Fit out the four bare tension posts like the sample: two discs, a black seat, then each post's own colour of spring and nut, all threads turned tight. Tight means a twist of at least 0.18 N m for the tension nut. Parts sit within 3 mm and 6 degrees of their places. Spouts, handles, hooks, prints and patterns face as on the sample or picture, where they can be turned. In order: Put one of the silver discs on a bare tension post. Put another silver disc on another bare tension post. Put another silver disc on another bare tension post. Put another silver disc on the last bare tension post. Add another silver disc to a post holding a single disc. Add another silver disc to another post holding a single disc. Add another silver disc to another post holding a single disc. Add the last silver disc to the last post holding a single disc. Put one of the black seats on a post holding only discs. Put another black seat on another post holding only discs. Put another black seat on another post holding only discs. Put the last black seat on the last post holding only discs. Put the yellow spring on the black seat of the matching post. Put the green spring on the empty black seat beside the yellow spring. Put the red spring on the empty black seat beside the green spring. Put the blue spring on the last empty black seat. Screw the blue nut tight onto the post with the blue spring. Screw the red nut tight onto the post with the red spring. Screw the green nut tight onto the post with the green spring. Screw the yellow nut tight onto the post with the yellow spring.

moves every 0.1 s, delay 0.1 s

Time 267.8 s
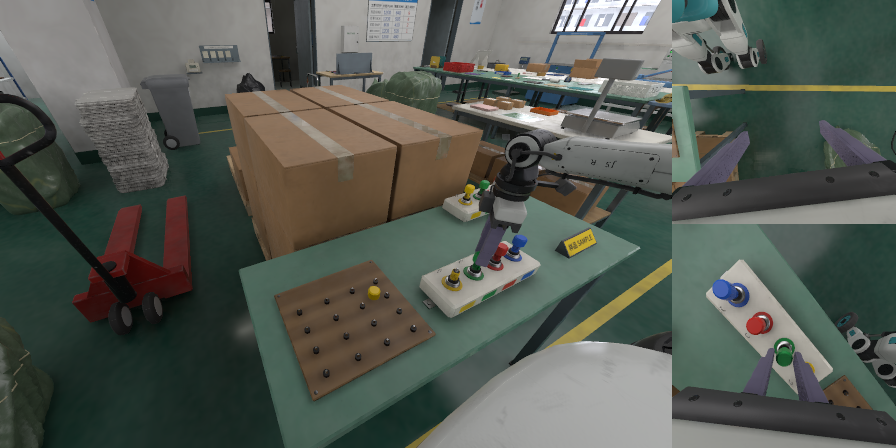C536 R586610365500600500473500404035e618531298 L380565248500600500419500441128e384510174

R500500500500446500500
R500500500500446500500
R500500500500445500500
R500500500501445500500
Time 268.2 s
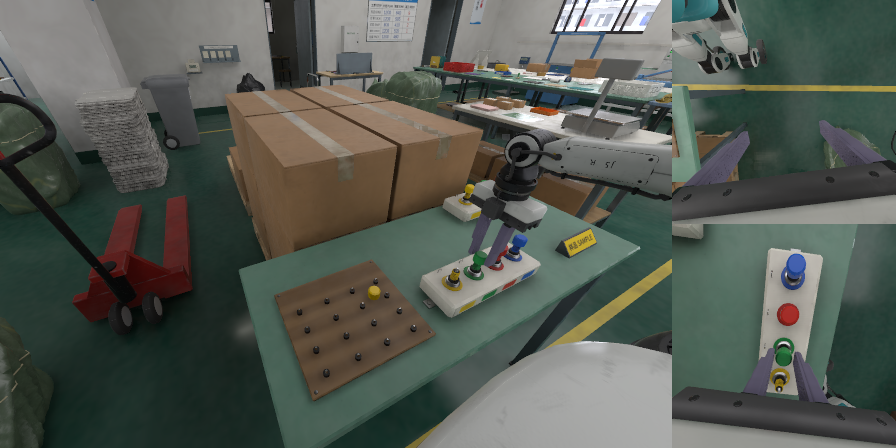C536 R585610365500600500552500415035e618532298 L380565248500600500419500441128e384509174

R500500500501446500500
R500500500500446500500
R500500500500446500500
R500500500500446500500e501503499
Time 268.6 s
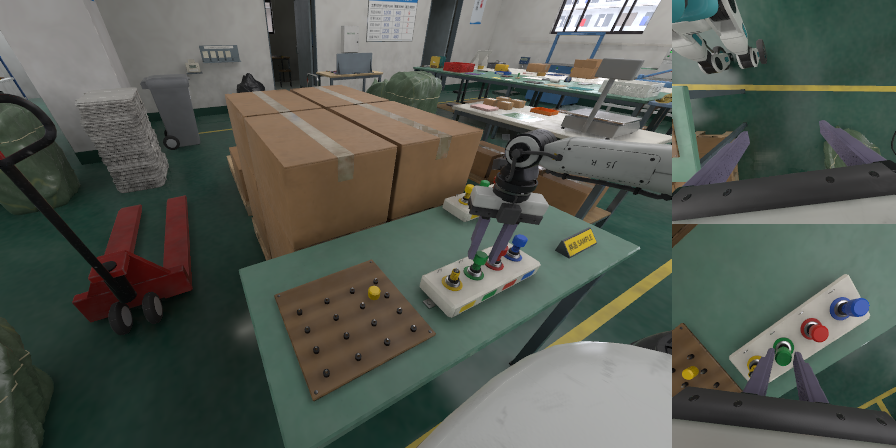C536 R585610365500600500598500482035e618531298 L380565248500600500419500441128e384509174

R500500500500445500500
R499500500500445500500
R500500500500446500500
R500500500500446500500
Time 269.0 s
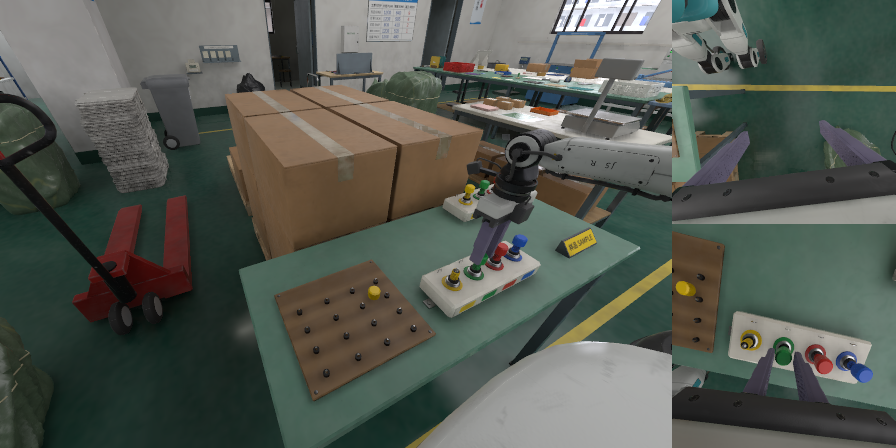C536 R585610365500600500579500561035e618532298 L380565248500600500419500442128e384509174

R500500500500446500500
R500500500500445500500
R500500500500445500500
R500500500500446500500e501503499
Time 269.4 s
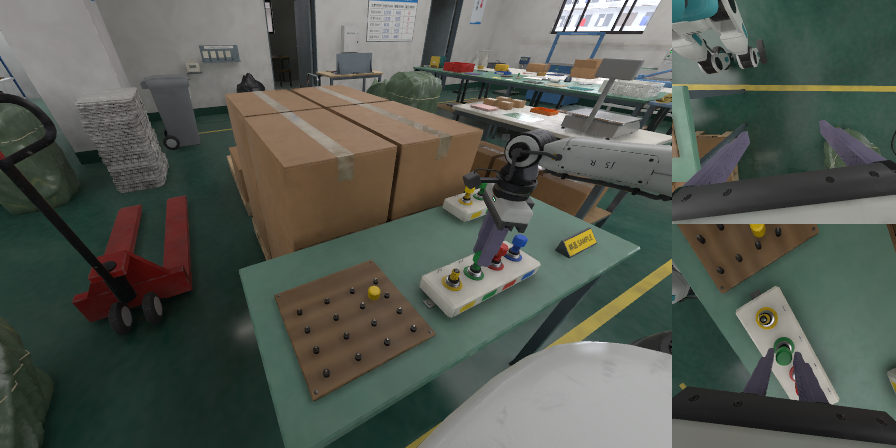C536 R585610365500600500508500600035e618532298 L380565248500600500419500441128e384509174

R500500500500446500481
R500500500500446500500
R500501500500450500500
R500500500500469500500
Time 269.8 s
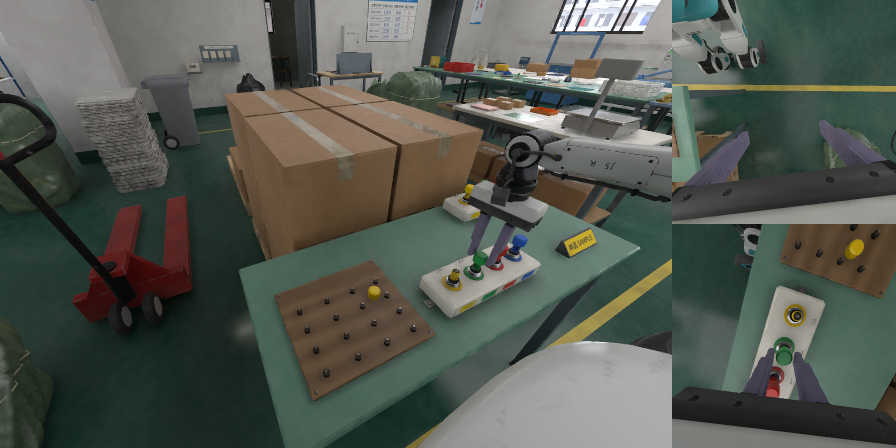C536 R585610365500600500432500574035e618533298 L380565248500600500419500441128e384509174

R500500500500489500500
hold
hold
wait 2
R500500500500523500500
